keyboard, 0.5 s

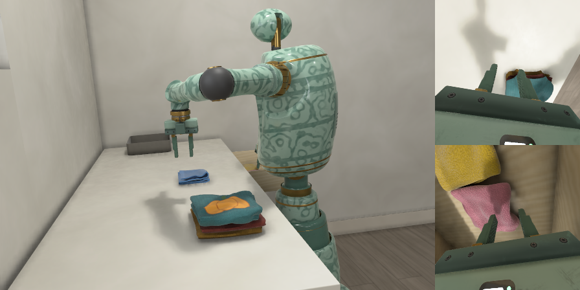R 216 578 1989, -21 98 -4, 97 22 14, 44. L -137 302 1263, 0 100 0, 100 0 -1, 41. Base. Camera 1282, -1 22 98, 100 6 0

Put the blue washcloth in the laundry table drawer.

R> a7 r31 s9 i1 q1 l5
